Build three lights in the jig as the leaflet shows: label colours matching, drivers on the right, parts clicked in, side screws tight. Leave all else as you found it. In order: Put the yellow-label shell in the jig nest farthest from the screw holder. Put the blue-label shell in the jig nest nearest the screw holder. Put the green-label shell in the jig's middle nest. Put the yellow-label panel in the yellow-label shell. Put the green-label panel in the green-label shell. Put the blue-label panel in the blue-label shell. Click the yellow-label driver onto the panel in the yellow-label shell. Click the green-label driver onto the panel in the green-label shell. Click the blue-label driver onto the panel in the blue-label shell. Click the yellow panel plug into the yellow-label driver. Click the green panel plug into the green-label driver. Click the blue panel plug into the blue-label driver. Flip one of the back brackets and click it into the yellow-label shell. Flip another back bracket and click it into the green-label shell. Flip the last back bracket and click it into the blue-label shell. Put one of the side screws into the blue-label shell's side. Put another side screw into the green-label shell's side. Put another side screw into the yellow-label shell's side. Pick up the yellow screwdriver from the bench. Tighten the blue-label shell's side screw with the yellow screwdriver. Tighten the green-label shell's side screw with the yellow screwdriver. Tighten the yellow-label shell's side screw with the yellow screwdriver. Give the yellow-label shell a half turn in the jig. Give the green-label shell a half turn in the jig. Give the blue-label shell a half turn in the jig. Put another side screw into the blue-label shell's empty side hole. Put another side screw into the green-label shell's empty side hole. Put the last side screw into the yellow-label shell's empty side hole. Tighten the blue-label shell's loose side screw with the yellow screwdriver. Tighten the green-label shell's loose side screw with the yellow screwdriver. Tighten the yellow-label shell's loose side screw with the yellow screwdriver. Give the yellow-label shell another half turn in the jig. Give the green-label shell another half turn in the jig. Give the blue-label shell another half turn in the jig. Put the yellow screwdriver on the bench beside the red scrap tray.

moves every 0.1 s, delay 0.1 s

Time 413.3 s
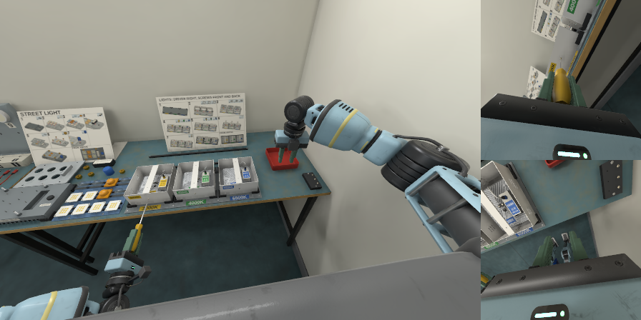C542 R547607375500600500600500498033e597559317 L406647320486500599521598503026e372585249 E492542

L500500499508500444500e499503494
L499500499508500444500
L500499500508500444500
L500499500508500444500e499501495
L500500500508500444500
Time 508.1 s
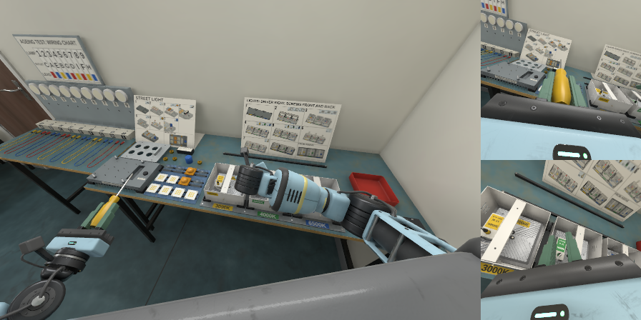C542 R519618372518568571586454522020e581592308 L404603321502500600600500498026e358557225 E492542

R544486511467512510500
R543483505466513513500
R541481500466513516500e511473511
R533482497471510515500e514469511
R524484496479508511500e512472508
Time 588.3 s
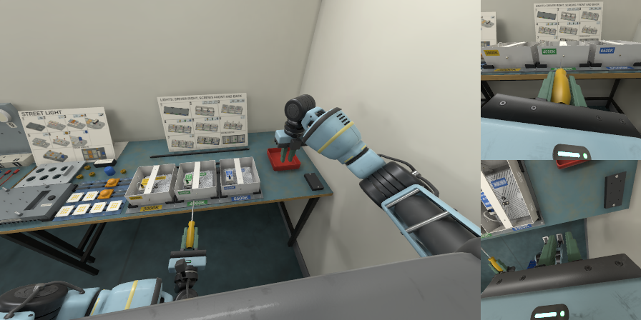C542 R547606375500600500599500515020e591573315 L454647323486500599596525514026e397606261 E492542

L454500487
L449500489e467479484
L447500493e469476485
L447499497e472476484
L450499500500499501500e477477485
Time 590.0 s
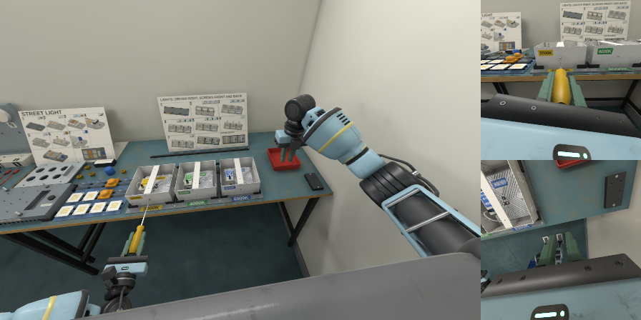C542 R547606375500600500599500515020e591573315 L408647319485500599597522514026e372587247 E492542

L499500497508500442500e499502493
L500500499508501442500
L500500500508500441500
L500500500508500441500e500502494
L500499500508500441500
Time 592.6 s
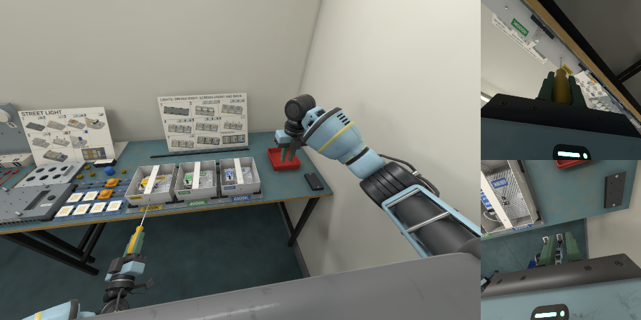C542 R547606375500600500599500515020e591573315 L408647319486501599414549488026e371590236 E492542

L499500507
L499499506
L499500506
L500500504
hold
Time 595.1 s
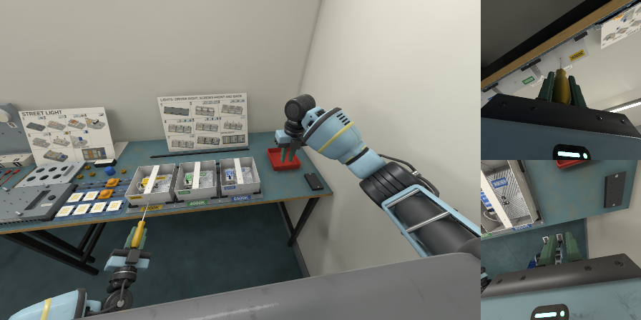C542 R547606375500600500599500515020e591573315 L407646323486500599434426490026e372590241 E492542

L501500505491500560500e501497508
L500501505491500560500e500497508
L500501505491501559500e500496508
L500501505491501559500e500496508
L500501505491500559500e500496508
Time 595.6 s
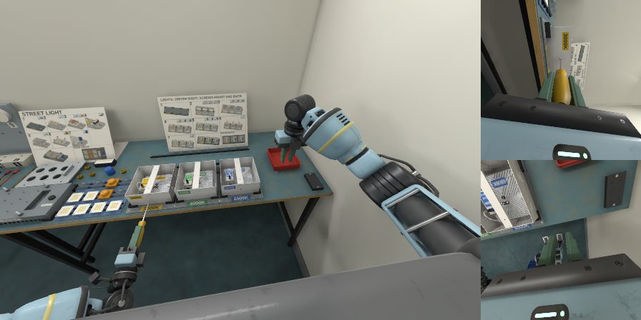C542 R547606375500600500599500515020e591573315 L407647324486499599536407504026e372588245 E492542

L499501505491500559500e500496508
L499501505491500560500e500495508
L499501505490499560500e501495509
L499501505491499559500e501495509
L498501505491499559500e501495509
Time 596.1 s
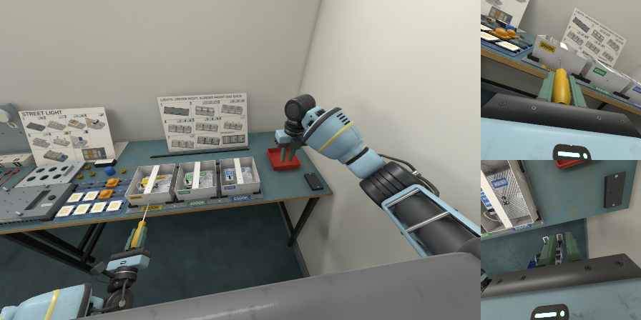C542 R547606375500600500599500515020e591573315 L407647324486499599599491514026e372587249 E492542

L498500505491499559500e500495509
L498500505491499559500e500494510
L497500505491499560500e501494510
L497500505491499560500e502494510
L497499506492499559500e502494511
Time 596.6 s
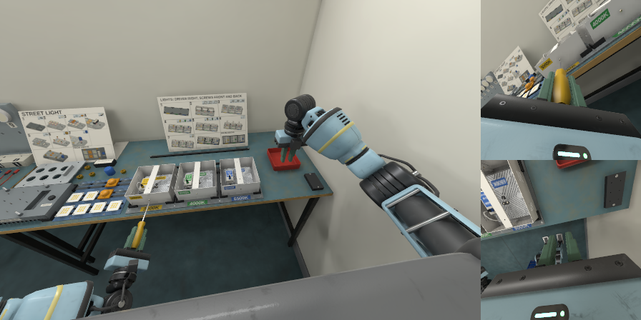C542 R547606375500600500599500515020e591573315 L407647323487499599552585507026e373585253 E492542

L498499506492499559500e503495512
L498499506492498560500e503495512
L498499505493498556500e504496511
L498499501496499535500e501498504
L499499497499499509500e498501494
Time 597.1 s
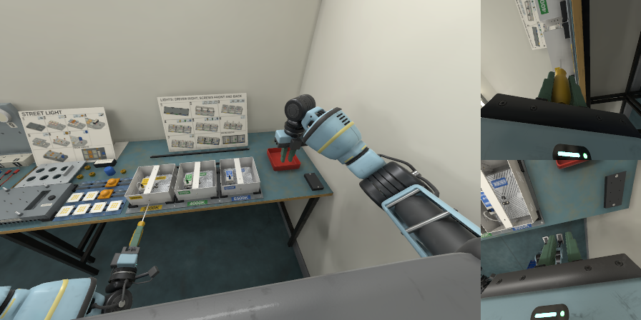C542 R547606375500600500599500515020e591573315 L407647323487500599451587493026e374582258 E492542

L501499491503499480500
L503500487506500457500
L502500491507500446500
L501500497508500445500
L500500500508500445500
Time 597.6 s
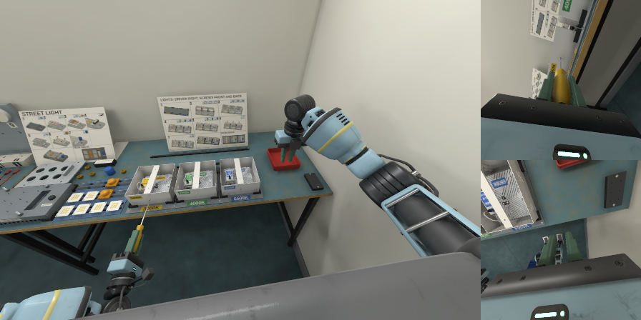C542 R547606375500600500599500515020e591573315 L408647320485500599511599501026e373584252 E492542

L500501500508501445500e499503494
L501500500508501444500
L501500500507500444500
L500500500507500445500e499502494
L500500500507500445500
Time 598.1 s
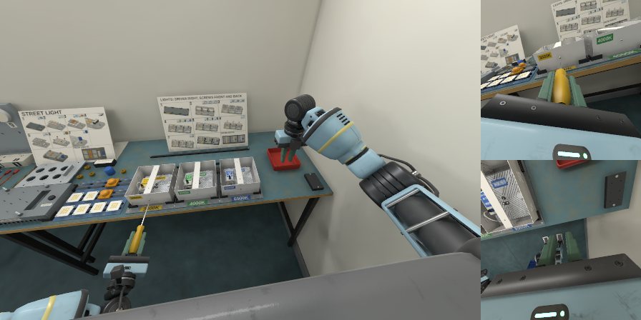C542 R547606375500600500599500515020e591573315 L408647319486500599594530514026e372587247 E492542

L500500500507500444500
L500499500508500444500e499502495
L501499500508500444500
L501500500507500444500
L500500500507500444500e500502494
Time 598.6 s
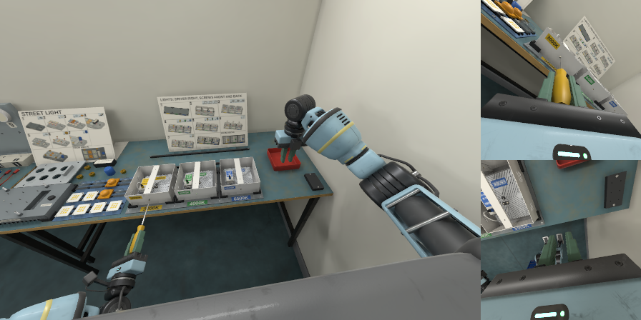C542 R547606375500600500599500515020e591573315 L408647319486500599579440511026e372588244 E492542

L500499500508500444500
L500499500508500445500
L500500499507500445500e499501496
L500499500507500444500
L500499500507500444500
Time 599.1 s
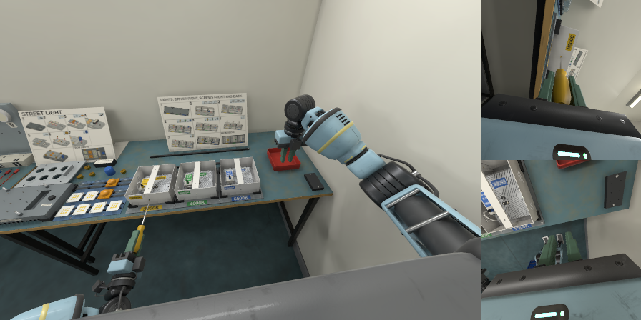C542 R547606375500600500599500515020e591573315 L408647319486500599487401498026e371589241 E492542

L499500500507500444500e500501495
L499500500508500445500
L500500500508500444500
L500500499507500444500e500502496
L499499500507500444500
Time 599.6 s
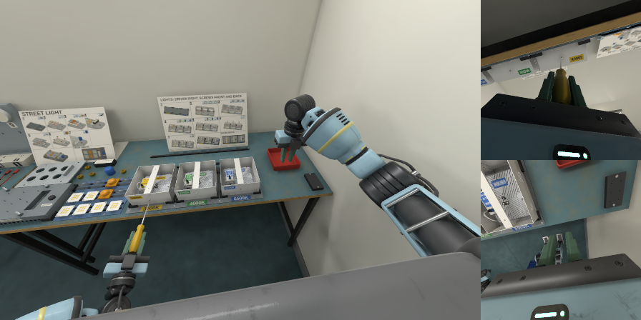C542 R547606375500600500599500515020e591573315 L408647319486500599408463487026e372590238 E492542

L499500500508500446500
L500500500507500453500e501502498
L501500500505501462500
L500499501504500474500
L500500500502500485500
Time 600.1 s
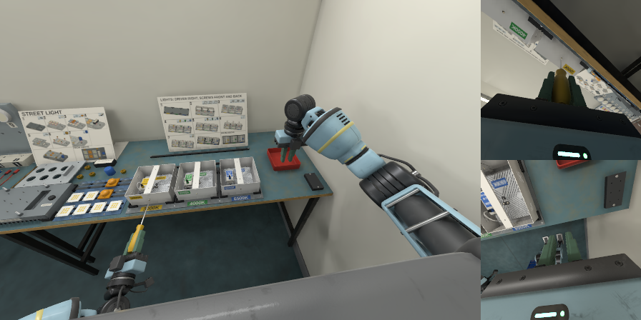C542 R547606375500600500599500515020e591573315 L408647319486500599412546488026e371591236 E492542

L500500500501500493500
hold
hold
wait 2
L498500505
L496500509
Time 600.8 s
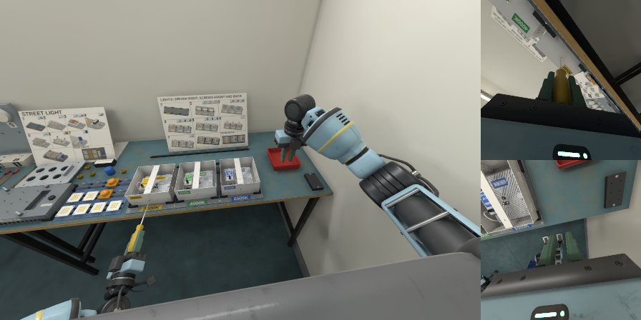C542 R547606375500600500599500515020e591573315 L408647320486500599417554488026e372591236 E492542

L497500509
L499500507
L499500506
L499499506
L499499505
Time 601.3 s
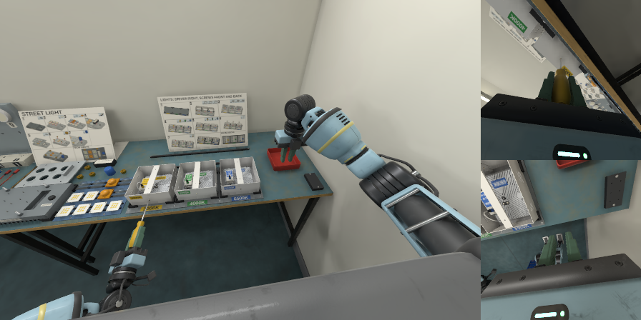C542 R547606375500600500599500515020e591573315 L406647323486500599417554488026e372591237 E492542

L499499505
hold
hold
L499499505496500524500e499497506
L500500505493500549500e499497508
L500500504492500559500e500497507
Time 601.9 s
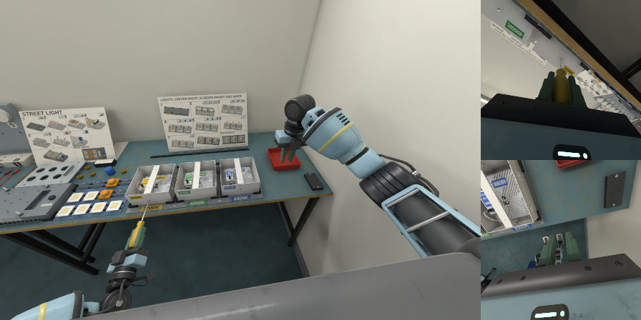C542 R547606375500600500599500515020e591573315 L406647323486500599406533487026e372591238 E492542

L500500505491500560500e500497507
L500500505491500560500e499496507
L499500505491500560500e500497507
L499500505491500560500e500496507
L499500504491500560500e500496507
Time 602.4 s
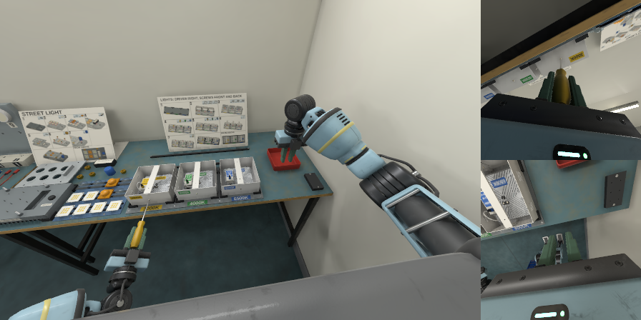C542 R547606375500600500599500515020e591573315 L407647324486500599430429490026e372590241 E492542

L499501505491500560500e500497508
L500501505491500560500e500497508
L499500505491500560500e500497508
L499500504491500560500e500496508
L499500504491499560500e501496508
